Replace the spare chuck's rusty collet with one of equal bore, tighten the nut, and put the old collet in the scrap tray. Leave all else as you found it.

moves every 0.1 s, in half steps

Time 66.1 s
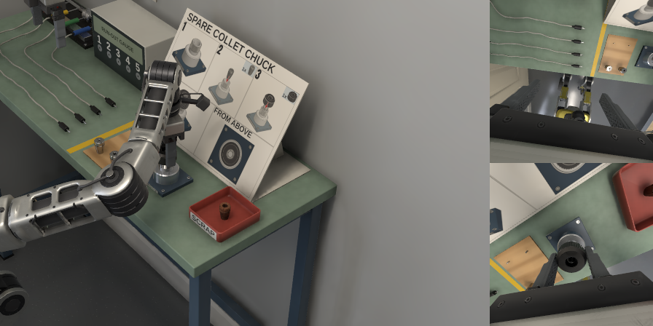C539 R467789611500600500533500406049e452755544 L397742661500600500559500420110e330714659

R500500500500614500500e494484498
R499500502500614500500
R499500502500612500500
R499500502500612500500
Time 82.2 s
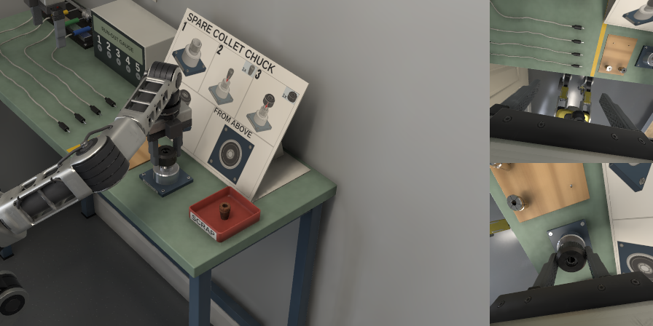C539 R467790611500600500580500560049e443739543 L397742661500600500559500420110e330714659

R500500500500606500500
R500500500500566500500
R500500500500524500500
hold
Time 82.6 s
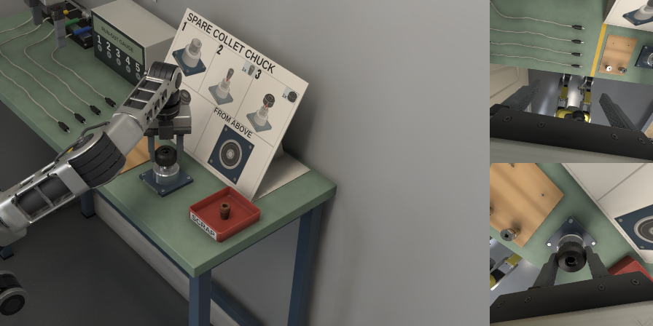C539 R467790611500600500599500514049e442737543 L397742661500600500559500420110e330714659

hold
R499500502500500500511
hold
hold
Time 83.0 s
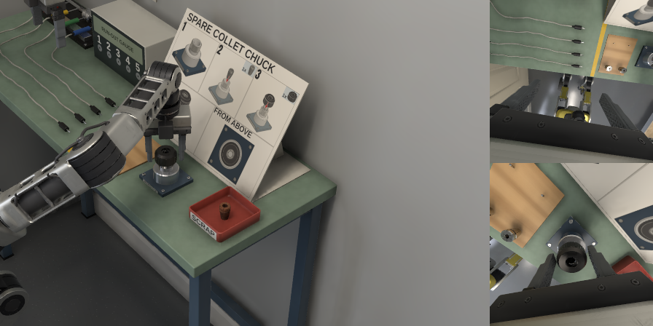C539 R467790611500600500599500514060e442737543 L397742661500600500559500420110e330714659

hold
R501500498500492500500
R501500498500454500500
R500500500500412500500
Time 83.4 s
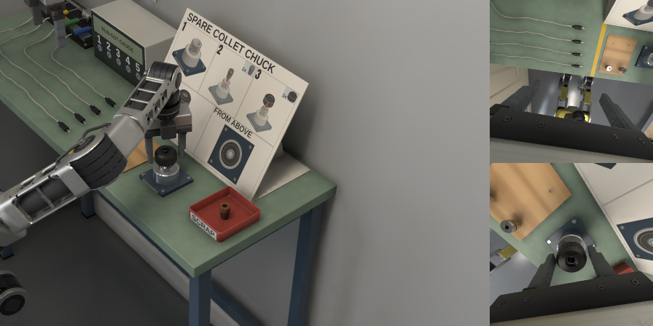C539 R467790611500600500593500536060e442738543 L397742661500600500559500420110e330714659

R500500500500392500500e512514498
R500502500500388500500
R500500500500386500500
R500500500500386500500
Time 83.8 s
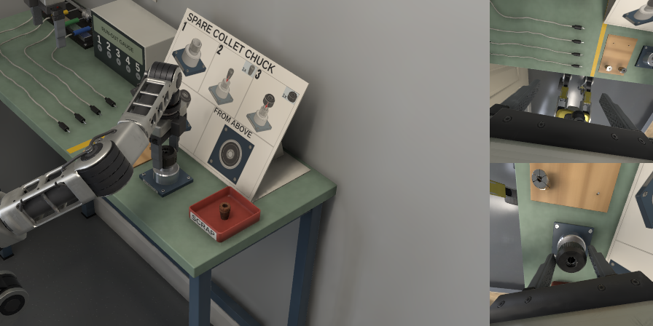C539 R467790611500600500535500594060e445742543 L397742661500600500559500420110e330714659

R500500500500388500500
R500500500500388500500e507512499
R500500500500388500500
R500500500501388498500
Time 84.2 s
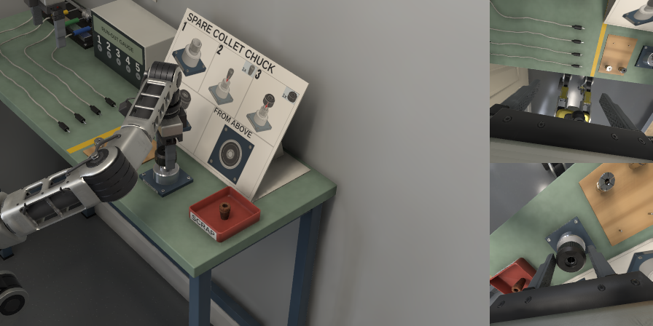C539 R467790611500600500454500589060e447745543 L397742661500600500559500420110e330714659

R500502500501388498500
R500500500500386500500
R500500500500386500500
R500500500500388500500e504508502
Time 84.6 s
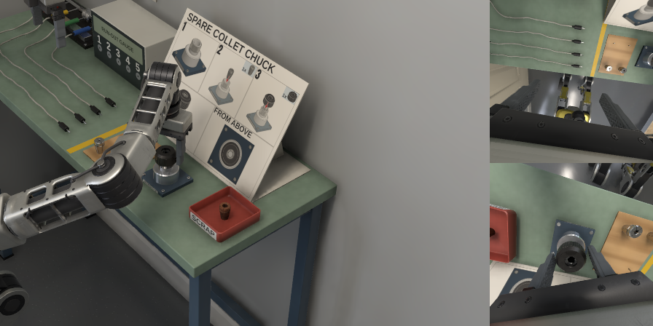C539 R467790611500600500403500525060e449749542 L397742661500600500559500420110e330714659

R500500500500388500500
R500498500500388500500
R500500500500388500500
R500502500500388500500
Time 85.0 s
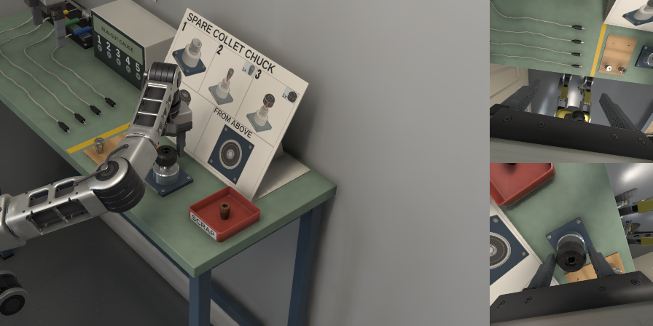C539 R467790611500600500416500445060e450752543 L397742661500600500559500420110e330714659

R500500500500388500500e504508502
R500500500500386500500
R500500500500386500500
R500502500500388500500
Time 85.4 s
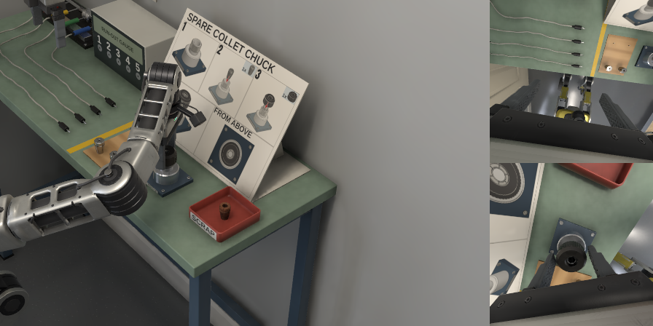C539 R467790611500600500485500401060e451754543 L397742661500600500559500420110e330714659

R500500500500388500500
R500500500500396500500e501504503
R500500500500434500500
hold
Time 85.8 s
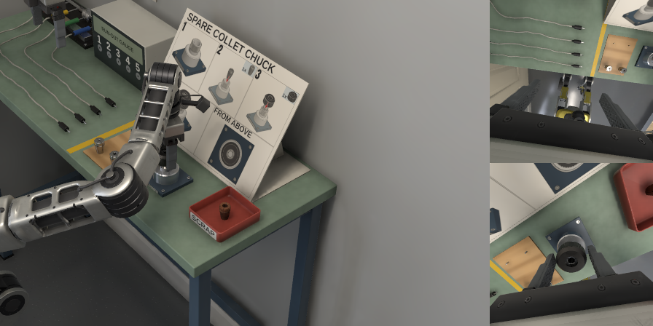C539 R467790611500600500544500410060e452756543 L397742661500600500559500420110e330714659

R500500500500496500500
hold
hold
R500500500500500500460
R500500500500500500460
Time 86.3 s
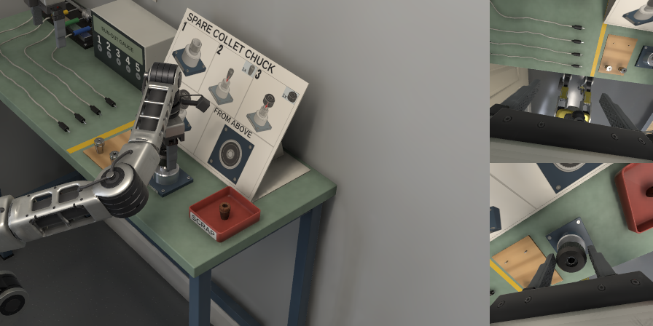C539 R467790611500600500544500410051e452756543 L397742661500600500559500420110e330714659

R499500502500500500460
R500500500500500500490
R500500500500508500490
R500500500500548500490
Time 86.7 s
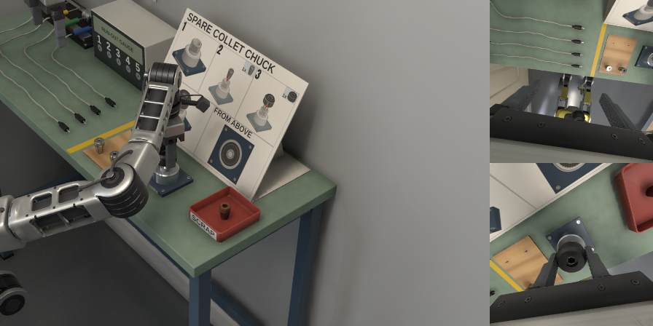C539 R467790611500600500542500409049e452756543 L397742661500600500559500420110e330714659

R500500500500588500500
R500500500500608500500
R500500500500612500500
R500500500500614500500e494484498
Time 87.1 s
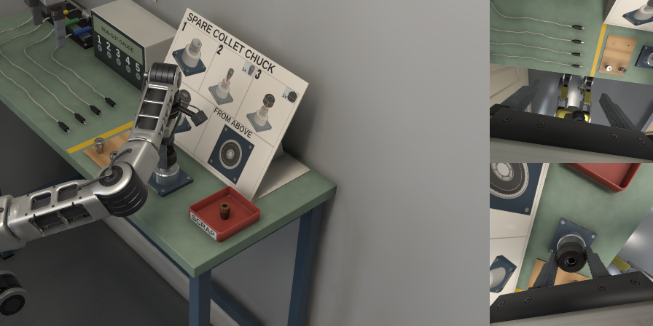C539 R467790611500600500471500404049e451754543 L397742661500600500559500420110e330714659

R500500500500614500500
R500500500500612500500
R500500500500612500500
R500500500500612500500
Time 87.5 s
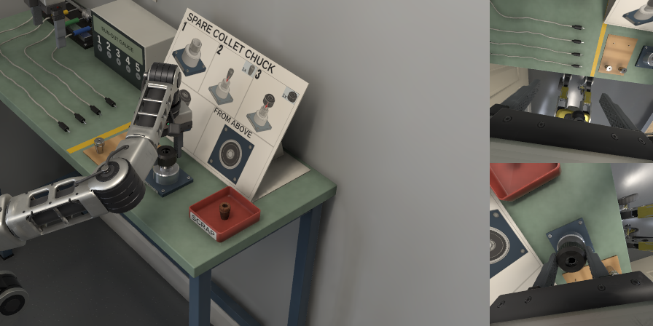C539 R467790611500600500409500458049e450752542 L397742661500600500559500420110e330714659

R500500500500612500500e491482501
R500500500500614500500
R500500500500614500500
R500500500500612500500
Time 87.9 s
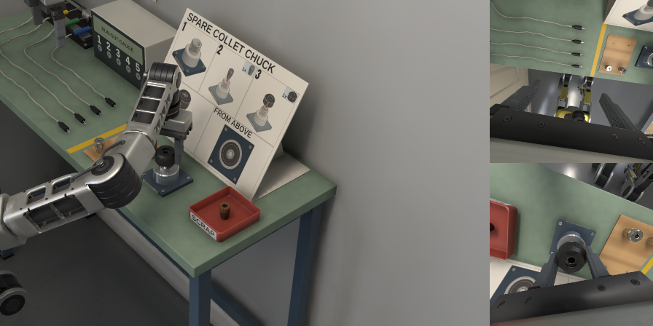C539 R467790611500600500408500539049e449749542 L397742661500600500559500420110e330715659

R500500500500612500500
R500500500500614500500e491480501
R500500500500614500500
R500500500500612500500
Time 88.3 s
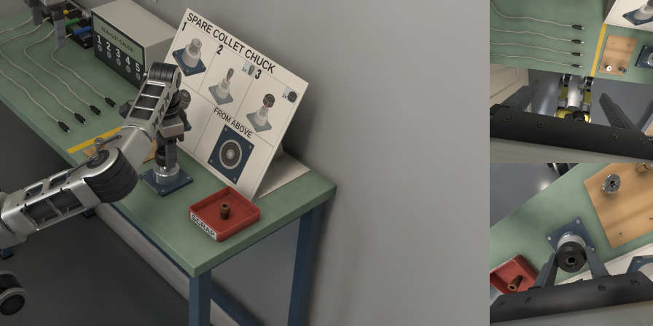C539 R467790611500600500468500595049e447745542 L397742661500600500559500420110e330714659

R499500502500612500500
R499500502500612500500e488482502
R500500500500612500500
R500500500500614500500
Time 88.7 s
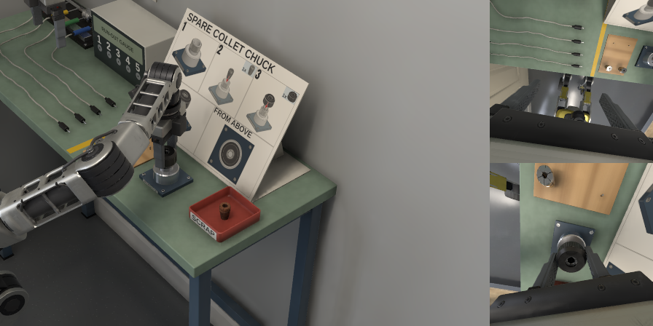C539 R467790611500600499547500588049e445742543 L397742661500600500559500420110e330714659

R499500502500614500500
R500500500500616500500e483478504
R503500499500610500500
R501498498500572500500
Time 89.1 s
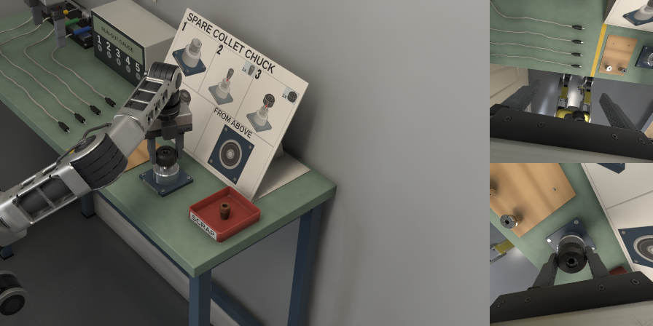C539 R467790611500600500596500527050e442738543 L397742661500600500559500420110e330714659

R501498498500530500500
hold
hold
R501498498500504500531
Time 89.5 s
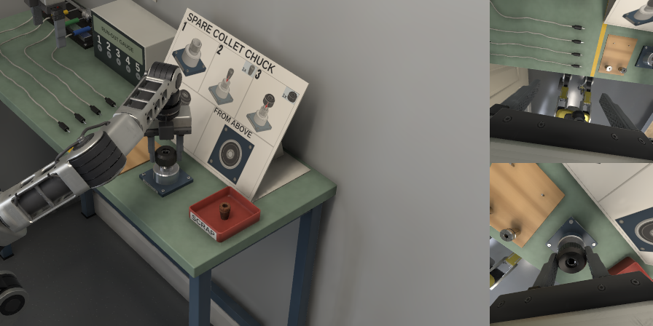C539 R467790611500600500599500515049e442737544 L397742661500600500559500420110e330714659

hold
R501500498500502500500
hold
R500498500
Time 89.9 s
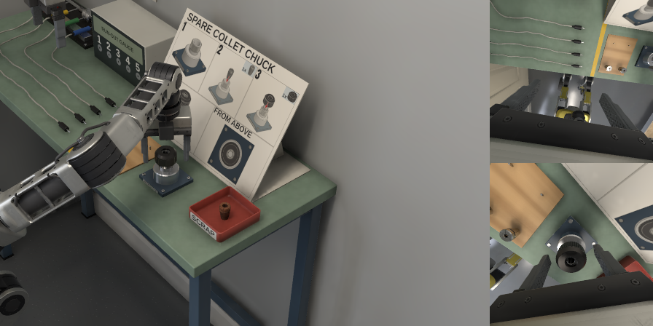C539 R467790611500600500599500514080e442737543 L397742661500600500559500420110e330714659

R500476500
R497452501
R490430498
R480418496
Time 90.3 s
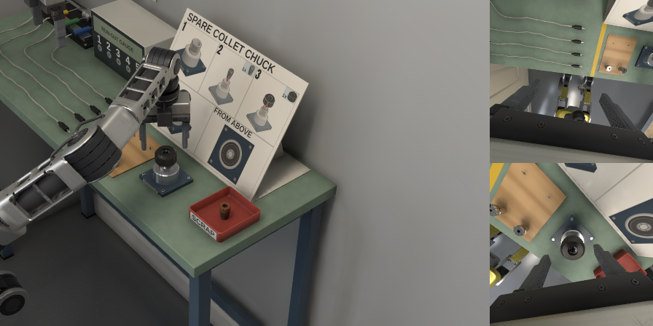C539 R466779611500600500599500514080e440735544 L397742661500600500559500420110e330714659

R459426489
R439446485
R442468484
R455482488
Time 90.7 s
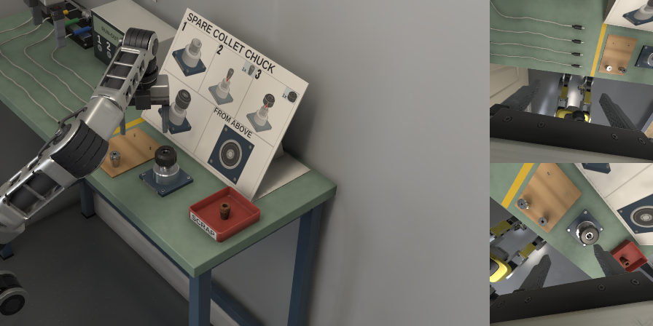C539 R456769608500600500599500514080e435729541 L397742661500600500559500420110e330714659

R474492494
hold
hold
hold
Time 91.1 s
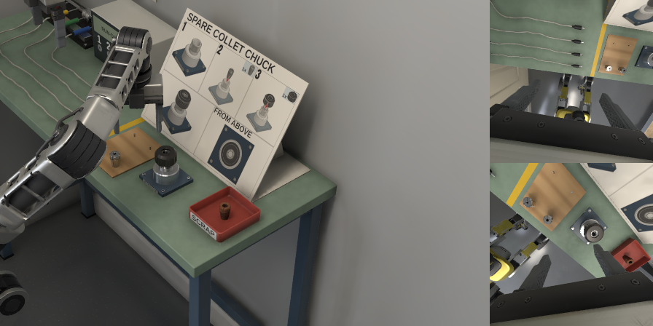C539 R452768607500600500599500514080e434728539 L397742661500600500559500420110e330714659

hold
hold
hold
hold
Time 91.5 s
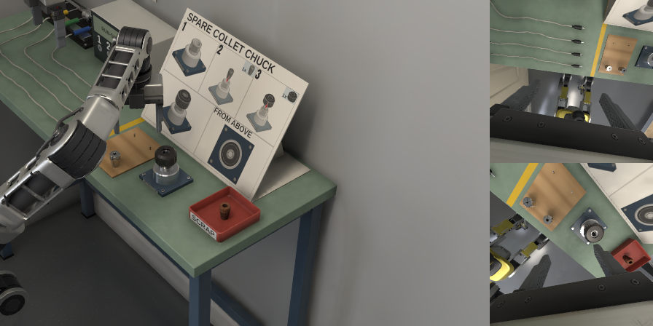C539 R452768607500600500599500514080e434728539 L397742661500600500559500420110e330714659

hold
hold
hold
hold
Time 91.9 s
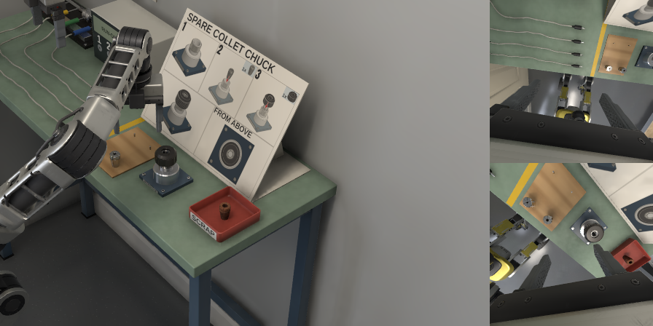C539 R452768607500600500599500514080e434728539 L397742661500600500559500420110e330714659

done
